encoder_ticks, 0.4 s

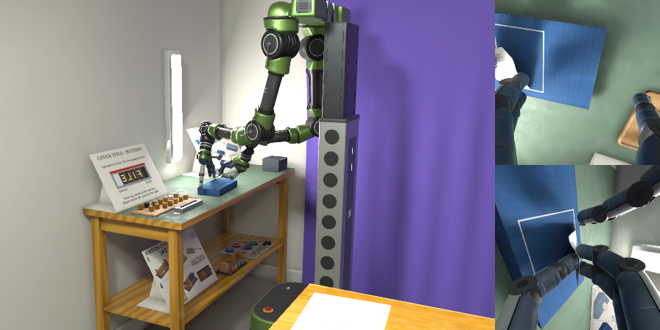R joints -36 -11 97 -9 -73 34, 472 -30 82, 83 5 -56, 56 4 83, 0, tips 0 -6 144, 12 6 146, -12 5 146. L joints -22 11 80 -27 -105 -66, 499 82 78, 2 -17 -98, -11 98 -18, 124, tips 0 75 146, 12 -64 150, -12 -68 149. Torso joints 718. Base. Camera -691 2249 618, 40 -90 -19, -91 -41 1
1633,1925,3154,1944,1216,2439,0,0,-6,144,12,6,146,-12,5,146,1799,2177,2960,1740,855,1300,124,0,75,146,12,-64,150,-12,-68,149,718,0,0,2048

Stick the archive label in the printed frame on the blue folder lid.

1631,1923,3153,1942,1221,2442,0,0,8,137,12,-8,139,-12,-10,140,1758,2226,2899,1789,870,1354,126,0,74,146,12,-73,147,-12,-74,147,718,0,0,2048
